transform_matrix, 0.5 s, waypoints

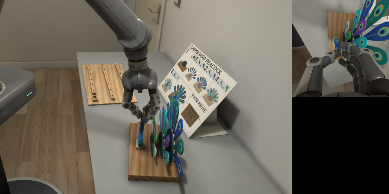R 567 138 186, 19 5 -98, 95 23 20, 3, tips 0 -15 175, 30 6 176, 0 12 178, -30 5 176. Base. Camera 672 -567 694, -12 84 -53, 97 21 11
matrix: -0.239 0.952 0.189 0.567 0.971 0.234 0.052 0.138 0.005 0.196 -0.981 0.186; gripper: 0.003; thumb: 0.000 -0.015 0.175; index: 0.030 0.006 0.176; middle: 0.000 0.012 0.178; ring: -0.030 0.005 0.176
base: 0.000 0.000 0.000

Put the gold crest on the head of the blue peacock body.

matrix: -0.240 0.952 0.190 0.557 0.971 0.234 0.052 0.135 0.005 0.197 -0.980 0.216; gripper: 0.013; thumb: 0.000 -0.020 0.176; index: 0.030 0.018 0.178; middle: 0.000 0.018 0.178; ring: -0.030 0.018 0.178
